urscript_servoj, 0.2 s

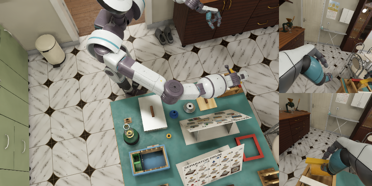R joints 93 18 -103 59 109 -31 6, 874 80 182, -14 32 -94, 86 51 5, 0, tips 24 46 154, 31 81 158, 8 43 95. L joints 14 70 -5 130 34 -61 107, 621 372 341, 50 -49 -71, -71 -70 -2, 6, tips 29 -36 154, 30 -81 155, 7 -43 95. Torso joints 558. Base. Camera 538 -828 1661, -19 35 -92, 94 33 -7
servoj([1.6184, 0.3061, -1.8060, 1.0287, 1.9085, -0.5449, 0.1053]) # right
rq_move(255) # right
set_thumb([0.024, 0.046, 0.154]) # right
set_index([0.031, 0.081, 0.158]) # right
set_middle([0.008, 0.043, 0.095]) # right
servoj([0.2372, 1.2282, -0.0953, 2.2662, 0.5985, -1.0587, 1.8594]) # left
rq_move(243) # left
set_thumb([0.029, -0.036, 0.154]) # left
set_index([0.030, -0.081, 0.155]) # left
set_middle([0.007, -0.043, 0.095]) # left
set_torso([0.558])
set_base([0.000, 0.000, 0.0000])

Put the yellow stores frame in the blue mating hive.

servoj([1.6541, 0.3210, -1.7984, 1.0611, 1.8970, -0.5736, 0.1396]) # right
set_thumb([0.028, 0.058, 0.150]) # right
set_index([0.030, 0.070, 0.155]) # right
servoj([0.2374, 1.2289, -0.0941, 2.2679, 0.5985, -1.0602, 1.8606]) # left
set_thumb([0.030, -0.036, 0.154]) # left
set_middle([0.007, -0.043, 0.096]) # left
set_base([0.000, 0.000, -0.0002])
